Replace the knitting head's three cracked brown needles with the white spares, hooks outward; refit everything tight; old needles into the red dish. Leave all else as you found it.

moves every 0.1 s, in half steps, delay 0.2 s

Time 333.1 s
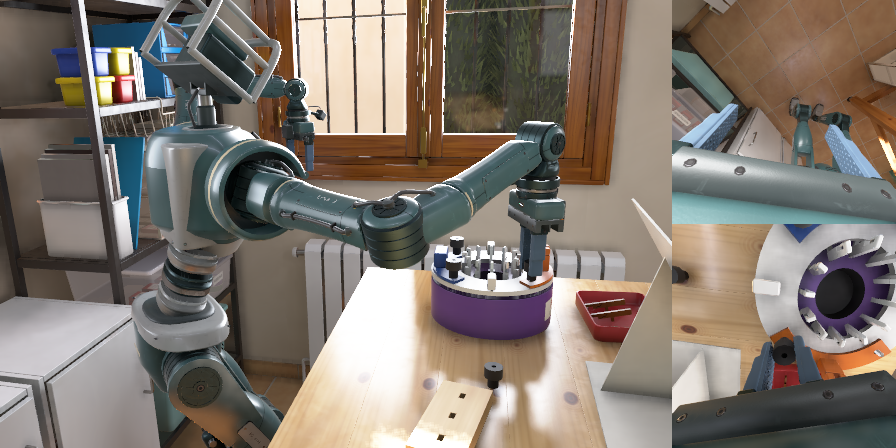C516 R581591482500600501499499600025e520561445 L472577662499600499549500413110e397516665

R501502497496610498500
R500502496496610498500
R500502496497610499500
R500500496497608499500
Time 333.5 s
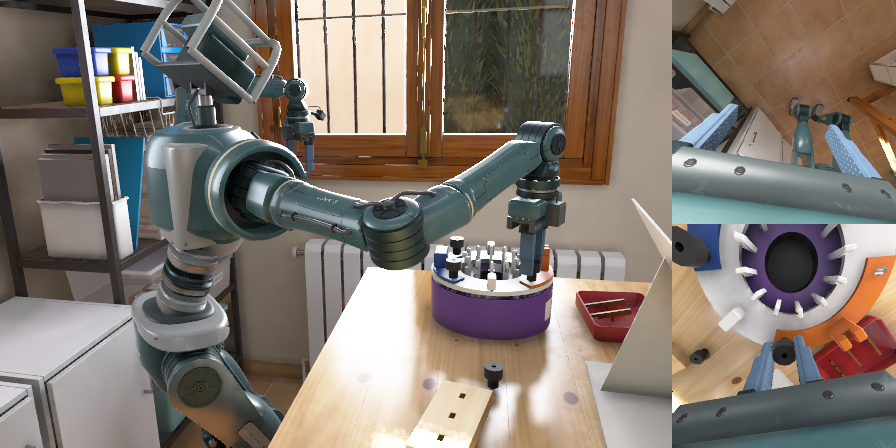C516 R582591483500600501572499569025e521562445 L472577663499600499549500413110e397516665

R498500494496608500500
R497500495496610500500
R496500493497610499500
R494500494497608499500
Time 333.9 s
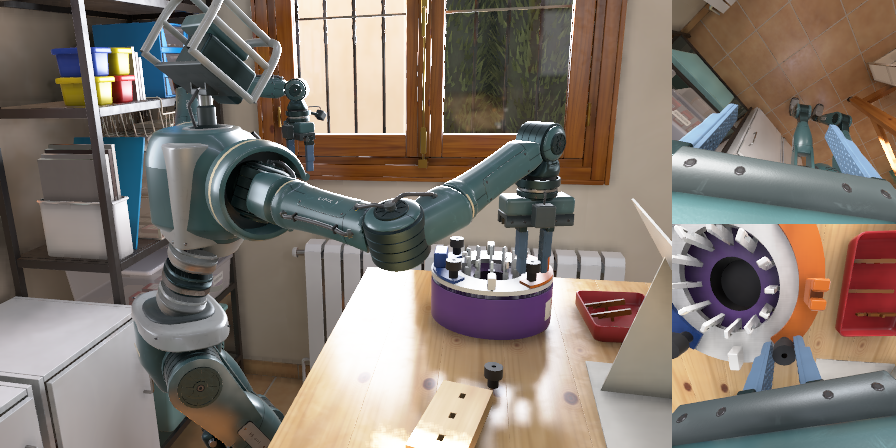C516 R582591483501600501600499504025e521562446 L472577663499600499549500413110e397516665

R494500494496608500500
R494500494496608500500
R492500495497610499500e498494497
R492500495496610500500e498492497
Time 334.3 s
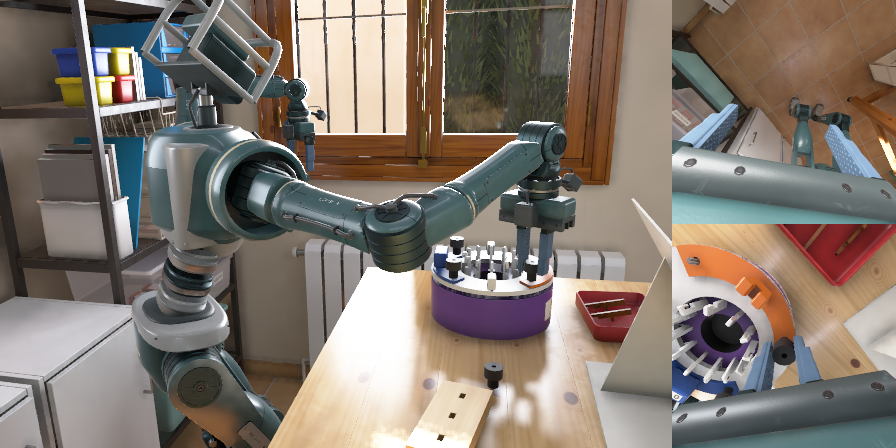C516 R582591483501600501563500422025e521563446 L472577663499600499549500413110e397516665

R492500498497608502500e500498500
R492500498497608502500
R492500498497608502500
R492500498497608502500
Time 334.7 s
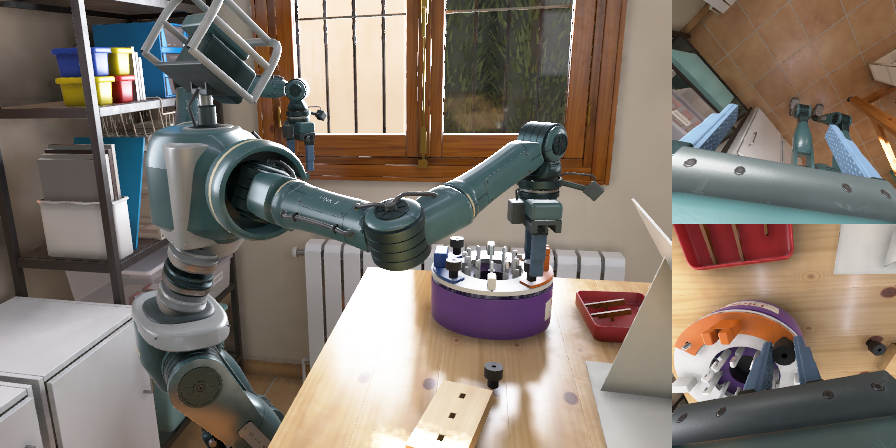C516 R582591482501600501495501400025e521562445 L472577662499600499549500413110e397516665

R493500500497608502500
R493500500497608502500
R494500502497608502500
R494500502497608502500
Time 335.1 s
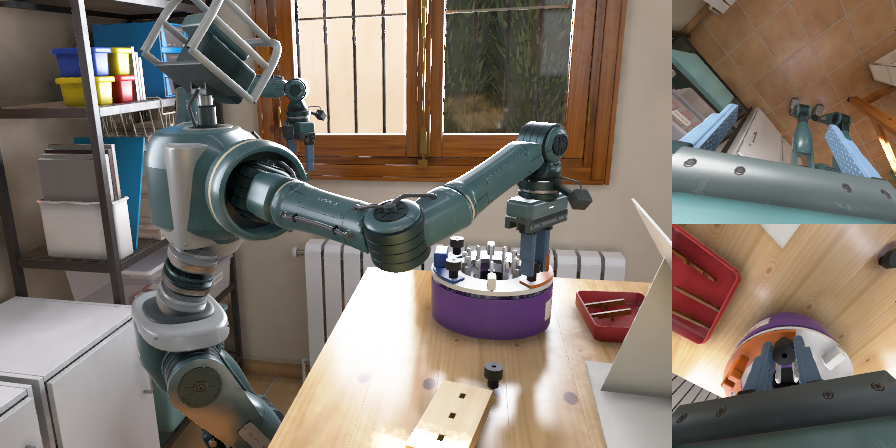C516 R582591482501600501423501436025e521563445 L472577662499600499549500413110e397516665

R495500503498608501500
R497500502498608501500
R497500502498600501500
R497500502497562499500
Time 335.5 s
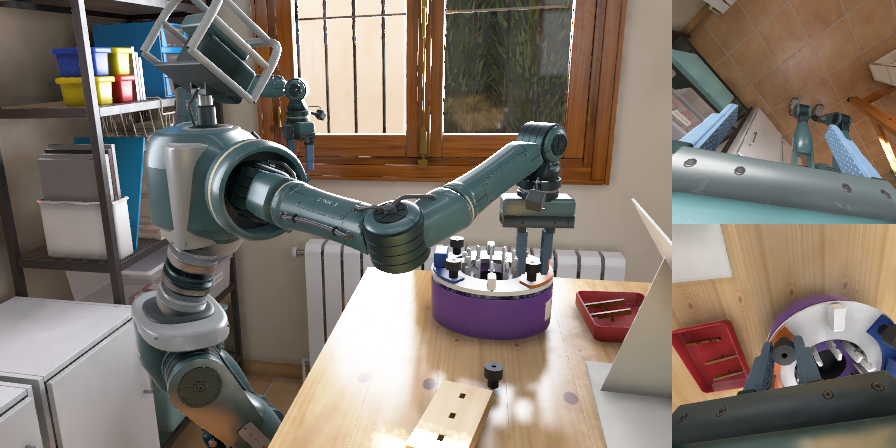C516 R582591482500600501401500513025e521563445 L472577662499600500549500413110e397516665

R498500501498522501500
hold
hold
R498500501500452500510
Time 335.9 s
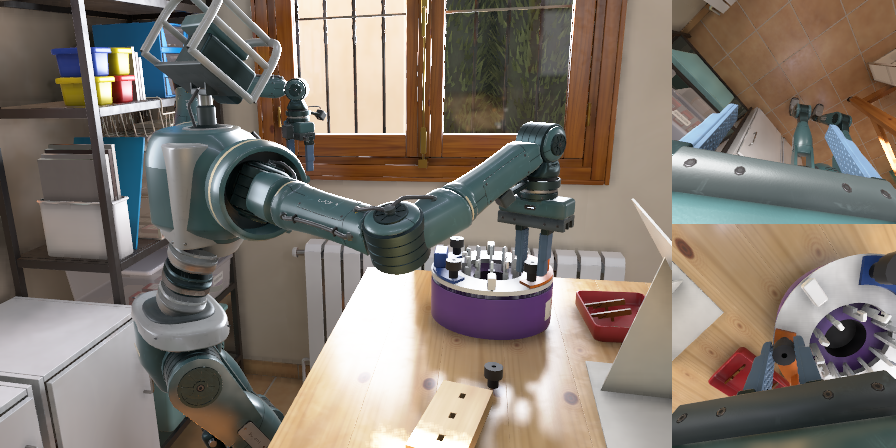C516 R582591482500600501425500566025e521563445 L472577662499600500549500413110e397516665

R498500501501408502507
R500500500499392503500
R500500500501390502500
R500500500501392502500
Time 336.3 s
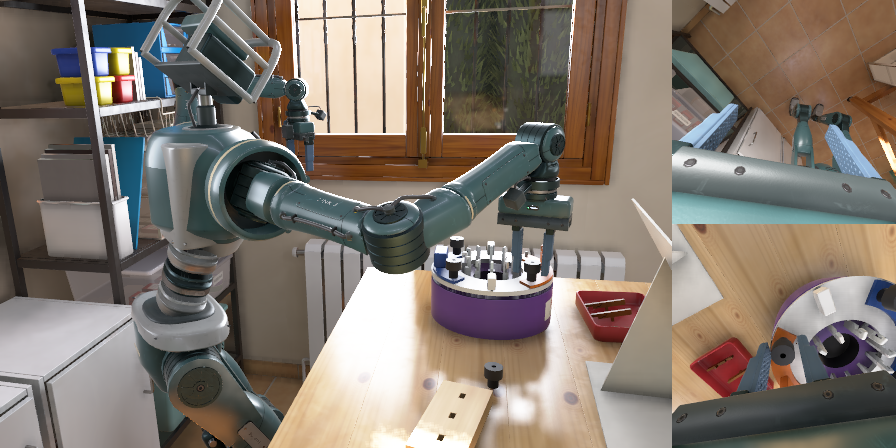C516 R581591482500600501407500537035e521563445 L472577662499600499549500413110e397516665

R500500500501392502500
R500500500501392502500
R500498500501392502500
R500498500503392501500
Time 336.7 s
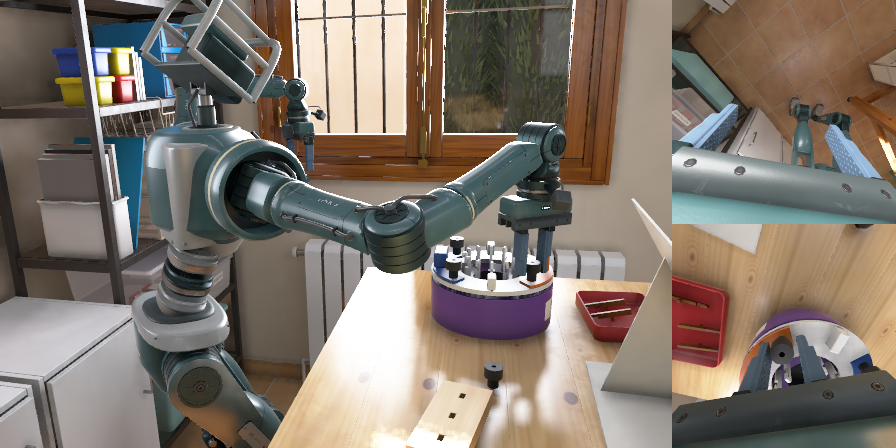C516 R581591482499600500410499457032e521563446 L472577662499600499549500413110e397516665

R500500500503392501500
R500500500500392500500
R500500500500390500500
R500500500501390502500
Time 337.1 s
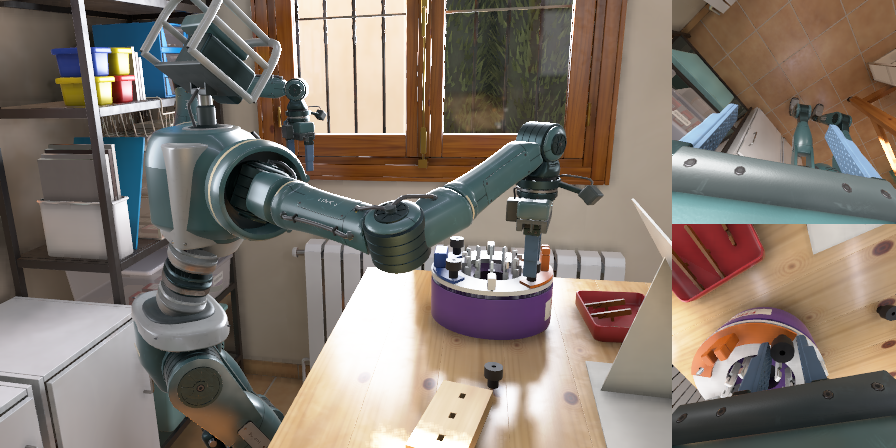C516 R581591482499600500471500404032e521563446 L472577662499600499549500413110e397516665

R502500499501392502500e498492497
R502500499501392502500
R500500500501392502500
R498502501502392503500
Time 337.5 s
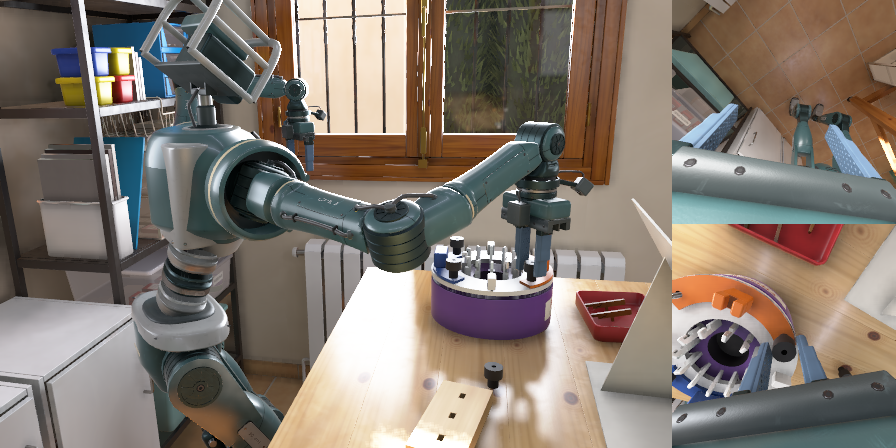C516 R581591482500600499542499409032e521562445 L472577662499600499549500413110e397516665

R500500500502392503500
R500500500501392502500
R500500500503392501500
R500500500501392502500
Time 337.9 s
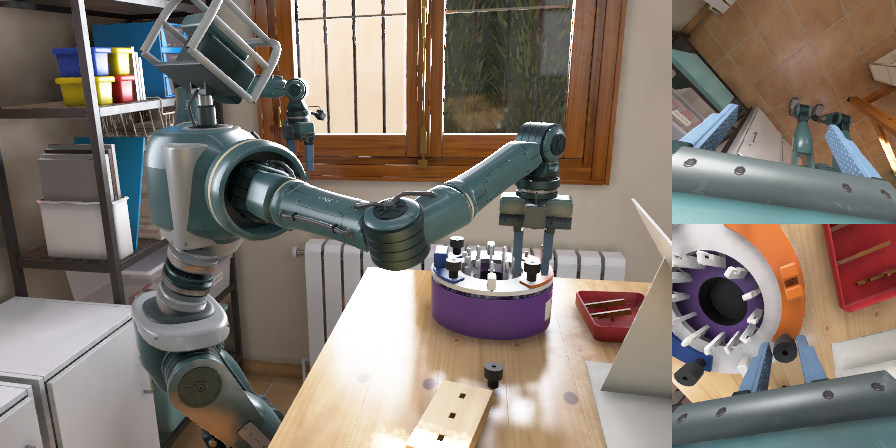C516 R581591482500600500598500479032e521562445 L472577662499600499549500413110e397516665

R500500500501392502500
R500500500501392502500
R500500500501392502500
R500500500501390502500
